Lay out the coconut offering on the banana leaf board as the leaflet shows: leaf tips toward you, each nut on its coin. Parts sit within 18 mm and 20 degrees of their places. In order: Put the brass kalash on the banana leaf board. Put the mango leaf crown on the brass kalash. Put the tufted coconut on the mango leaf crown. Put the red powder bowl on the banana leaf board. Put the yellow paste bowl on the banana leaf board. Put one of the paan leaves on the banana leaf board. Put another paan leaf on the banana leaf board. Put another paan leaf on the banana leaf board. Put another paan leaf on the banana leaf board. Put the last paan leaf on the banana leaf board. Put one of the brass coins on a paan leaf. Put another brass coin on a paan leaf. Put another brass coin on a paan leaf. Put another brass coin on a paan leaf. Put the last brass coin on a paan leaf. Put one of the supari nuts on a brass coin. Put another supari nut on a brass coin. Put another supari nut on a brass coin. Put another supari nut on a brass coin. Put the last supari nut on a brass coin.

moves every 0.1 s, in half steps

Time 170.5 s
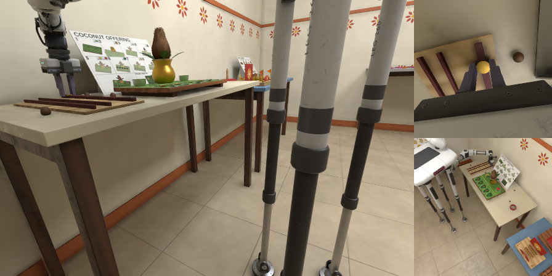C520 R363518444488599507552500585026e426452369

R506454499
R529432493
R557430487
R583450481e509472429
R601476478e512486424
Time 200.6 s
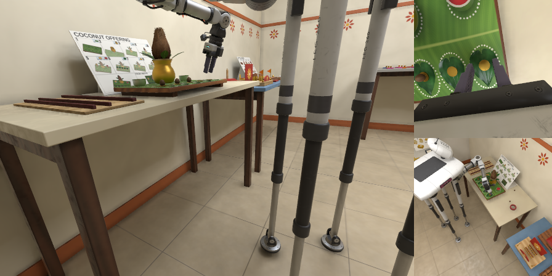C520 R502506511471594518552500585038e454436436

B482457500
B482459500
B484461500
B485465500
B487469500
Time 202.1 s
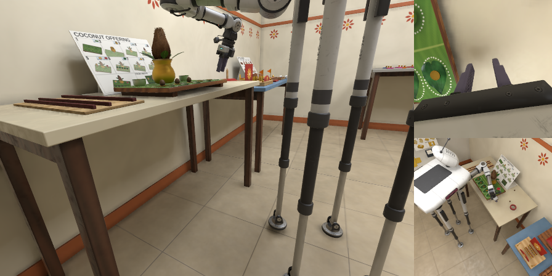C520 R518506537471594518552500585038e471436464

R461504522500490500500
R434506538500482500500
R417506548500478500500
R407508553500474500500
R406510555500474500500
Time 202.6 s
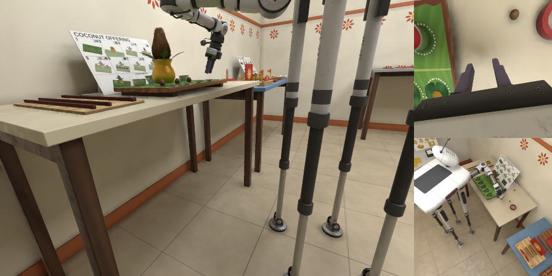C520 R499507548468594512536500593038e471438464

R403510555500474500500
R403508555500474500500
R404508554500472500500
R404510554500472500500
R401510551501474503500
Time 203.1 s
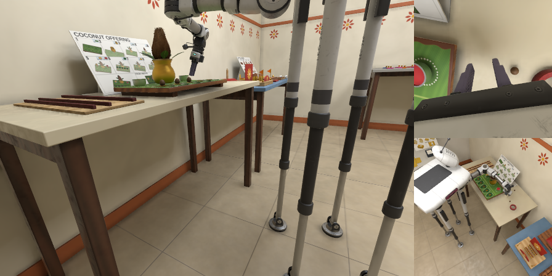C520 R477509561467594504515501599038e473442471

R400510549501474503500
R399510543500474500500
R399510536500474500500
R400514524502474501500
R408520515501476503500
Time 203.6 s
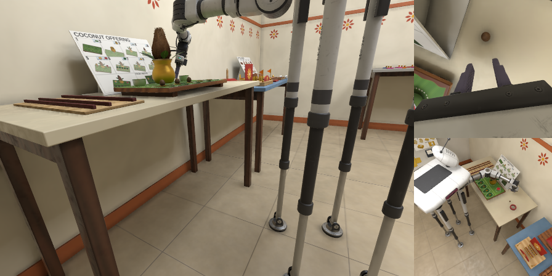C520 R448512571466594496489500599038e479446483

R430528508501482503500
R456530504502488501500
R477520502
hold
R500500500499500502500
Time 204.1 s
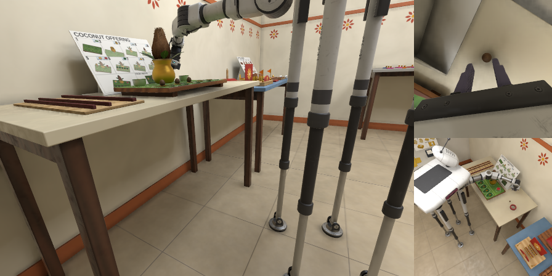C520 R440516572466594494482500598038e483451488

hold
hold
R490510508
R479518513
R479526510
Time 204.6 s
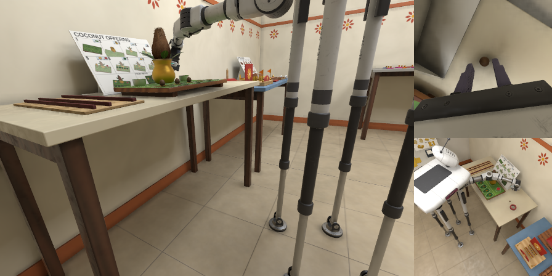C520 R437518573466594493482500598038e485452491

R485522504
R492514502
hold
R500502500500500500477
R500502500
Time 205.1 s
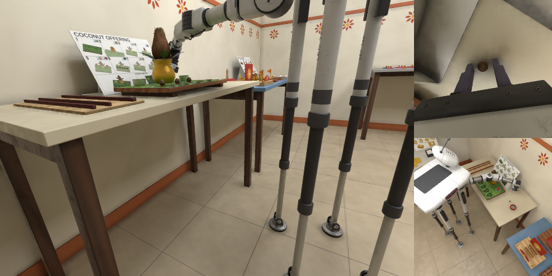C520 R436520574466594494482500598038e486454493

hold
hold
hold
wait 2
R500502500500500500494
hold
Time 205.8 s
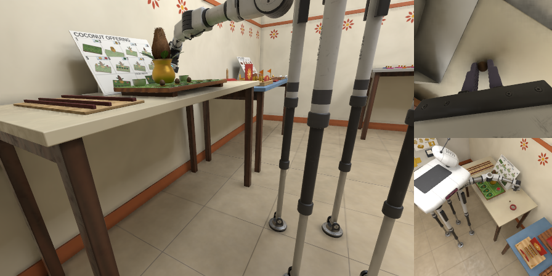C520 R436520574466594494482500598019e486454493

hold
R500480500500502500500
R502454497500506500500
R515424488501510498500
R533410476501514498500
R557422458500516500500
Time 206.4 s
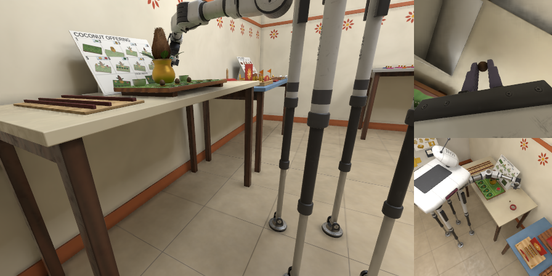C520 R439508571466594496489500599019e481446486

R575444442500516500500
R588472434500516500500
R590490430498516499500
R591502429498516499500
R589504427499516497500
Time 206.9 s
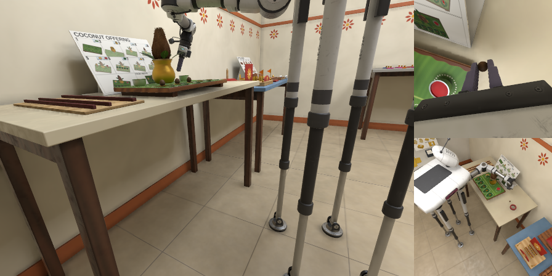C520 R461501555465594501503500600019e471437465

R587504424499516497500
R585506420498516499500
R582508417500516500500
R580508416500516500500
R577506414498516499500
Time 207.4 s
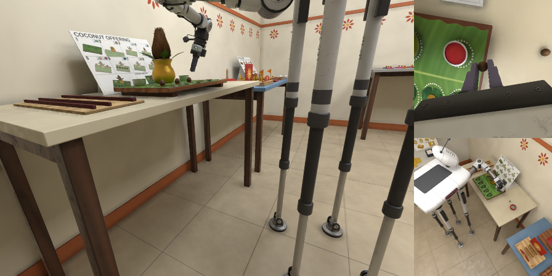C520 R482503534466594507518500598019e468434448

R573506412498516499500e494500441
R572510411500516500500
R568516413500514500500
R556522424498512499500
R543530440498512499500
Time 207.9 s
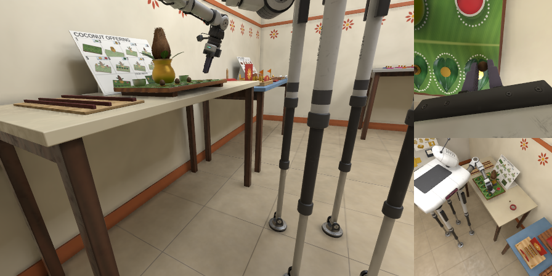C520 R499506513467594510530500595019e467435434

R523534465
R506532487
R497520501
R499510502501500498519
hold
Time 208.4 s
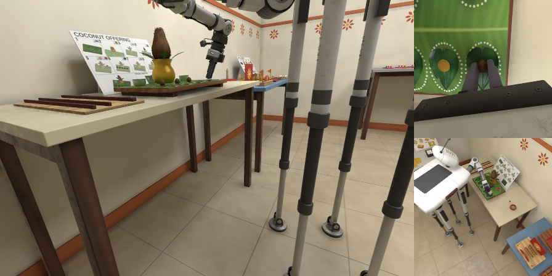C520 R502513508468594511534500594019e466438432

hold
hold
hold
hold
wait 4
R498500499
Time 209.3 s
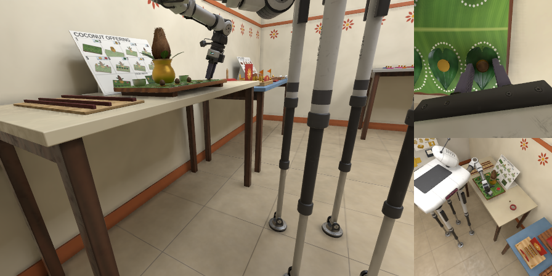C520 R502513508468594512534500594038e466438432

hold
hold
hold
R507480497
R512462503498502499500
R508458534498506496500
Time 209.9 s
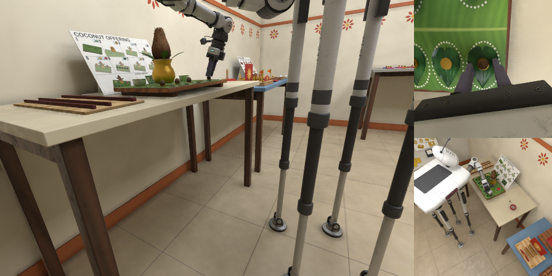C520 R502510508468594512534500594038e467436431

R499470569497508493500
R490490594496508492500
R483508604497508491500
R479518606497510491500
R477520607497510491500
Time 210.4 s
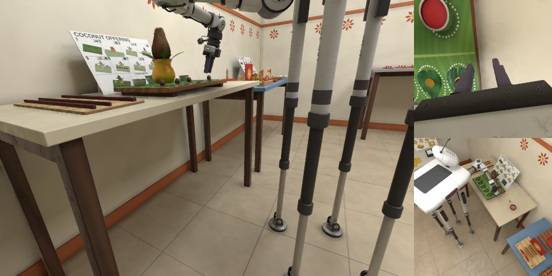C520 R500507531476596510541500591038e467437448

R477520607496510492500
R478520608496510492500
R479520606497510491500
R478520605498508492500
R478522601497508493500
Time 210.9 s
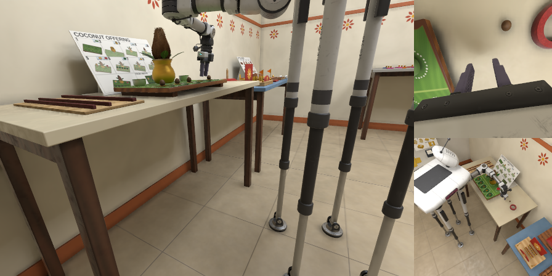C520 R494511558484598508548500588038e472444469

R479522592497508493500
R484524571496508495500
R487522549499504497500
R493514524
R497506508
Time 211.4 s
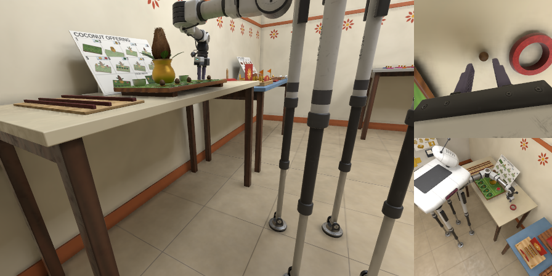C520 R491516574488599507552500585038e479448482

hold
hold
R493512507500502500500
R486522514
R487528513
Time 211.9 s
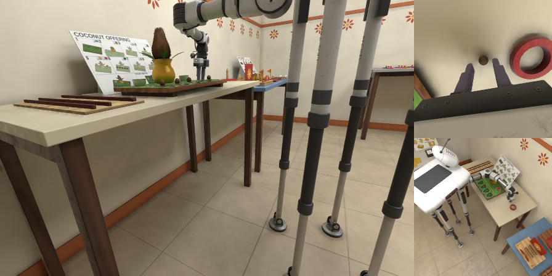C520 R489518576488599507553500585038e479450483

R493524507
hold
hold
R500500500
R500500500500498500477
R500502500
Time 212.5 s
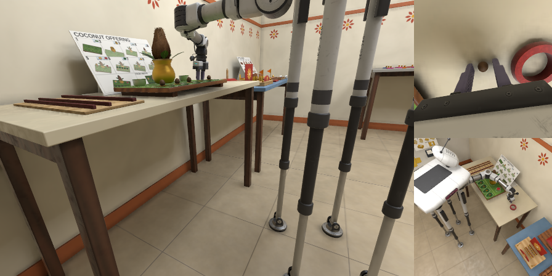C520 R488521577488599507553500585038e480451484

R500502500500500500500
hold
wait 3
R500500500500500500494
hold
hold
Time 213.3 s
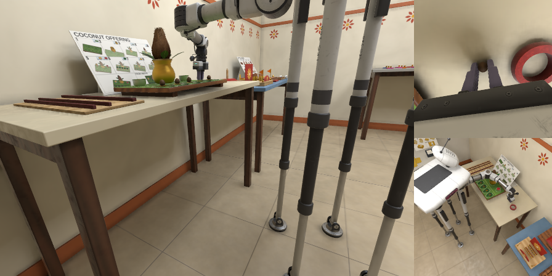C520 R488521577488599507553500585019e480452484

R499476497
R501452488
R504434462
R511434433
R516446407
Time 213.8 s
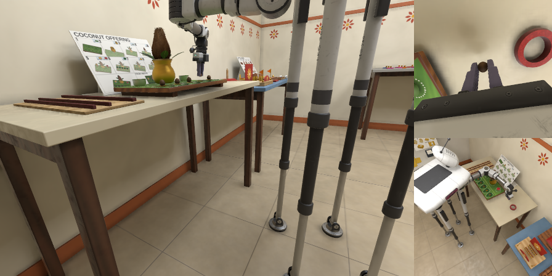C520 R490509567488599508553500585019e476445477

R519466392
R519482385e465488405
R517488381500500500500
R515490380
R510492381
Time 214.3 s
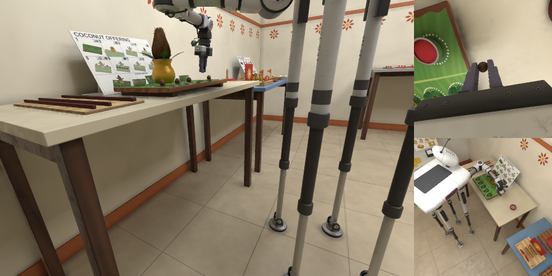C520 R494505541488599508553500585019e468440452

R505492381
R501492380
R496492380
R492496382
R490502382
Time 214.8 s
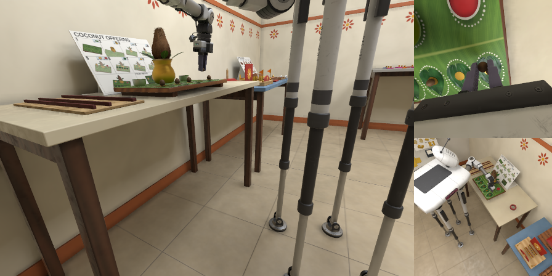C520 R494503507488599508553500585019e467437422

R486510387
R487526407500500500500
R488540435e524528427
R491544467
R493536488
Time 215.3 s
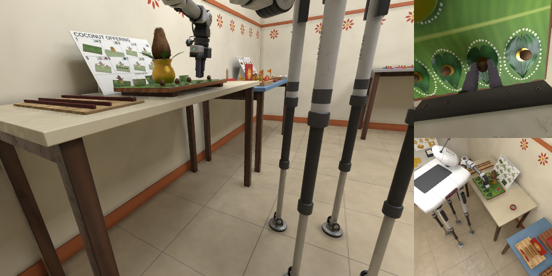C520 R491511490488599508553500585019e474442399

R497522501
R499510502500500500519
hold
hold
hold
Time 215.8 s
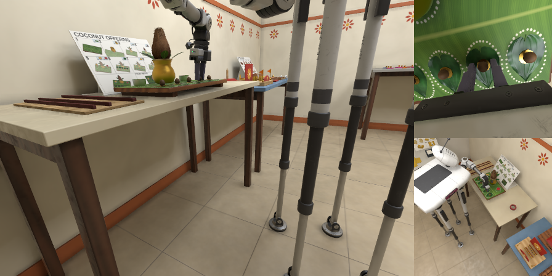C520 R491513490488599507553500585037e473443399

hold
hold
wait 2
R503482499
R505462496
R507436493
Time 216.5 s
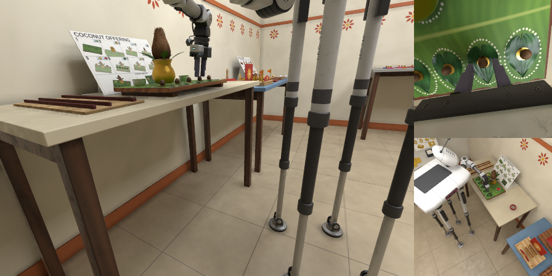C520 R491508489488599507553500585038e474441399

R511418491500500500540
R518406488500500500540
R523404484500500500540
R529412481500500500540
R532426478498500499540
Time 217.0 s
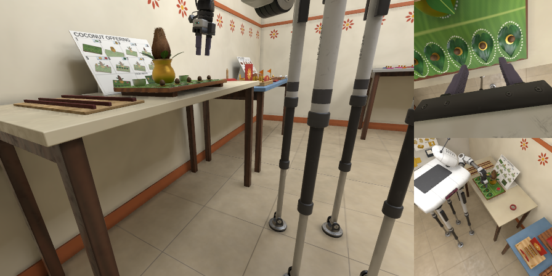C520 R497485486488599508553500585070e478429395

R529444481498500499540
R524462485500500500533
R516480491500500500500
hold
hold
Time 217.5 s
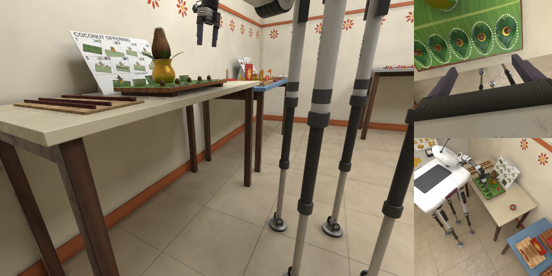C520 R501478483488599508553500585110e480425393

hold
hold
hold
hold
hold
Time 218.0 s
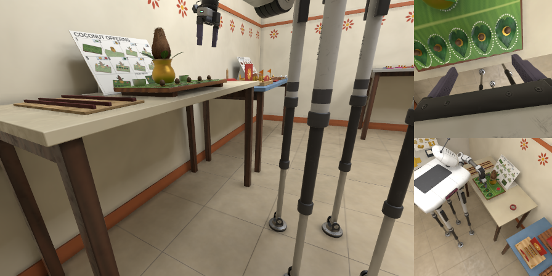C520 R501478483488599507553500585110e480425393

hold
hold
hold
hold
hold
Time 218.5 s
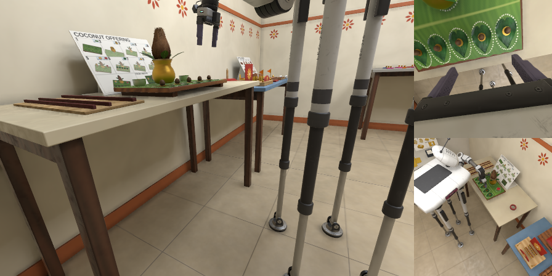C520 R501478483488599507553500585110e480425393

done
